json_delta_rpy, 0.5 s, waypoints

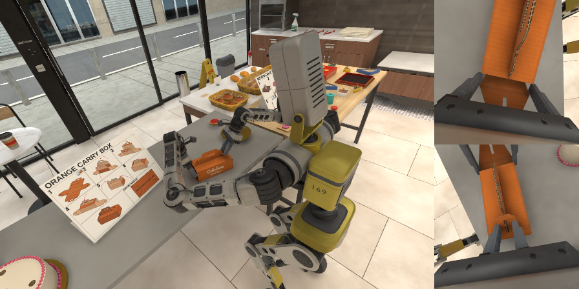R 428 20 95, 19 50 -85, 94 -35 0, 24. L 494 197 63, -9 -24 -97, -94 35 0, 99. Base. Camera -196 607 781, 60 -53 -60, -71 -70 -10

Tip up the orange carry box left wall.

{"right": {"position": {"x": 0.1, "y": 0.0, "z": -1.6}, "rotation": {"roll": -0.2, "pitch": 0.1, "yaw": 0.0}}, "left": {"position": {"x": 0.1, "y": 0.0, "z": 0.3}, "rotation": {"roll": -0.2, "pitch": 0.1, "yaw": 0.0}, "grip": 1.00}, "base": {"forward": 0.0, "left": 0.1, "turn_left": 0.0}}
